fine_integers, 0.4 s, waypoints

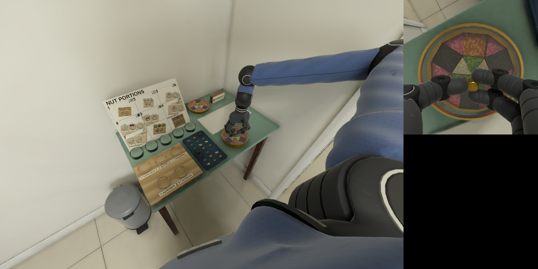R 590 -524 846, 0 0 -100, 37 93 0, 1, tips 0 -14 158, 15 10 160, -15 8 160. Base. Camera 125 -47 1539, 59 -32 -74, -47 -88 0
59034,-52449,84643,-5951,-30810,-12,96,0,-1449,15832,1517,996,16016,-1517,800,15978,0,0,0

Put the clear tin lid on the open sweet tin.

59078,-52532,84085,-5986,-31057,-709,0,0,-1027,15609,1517,513,15749,-1517,594,15857,4,-1,-3
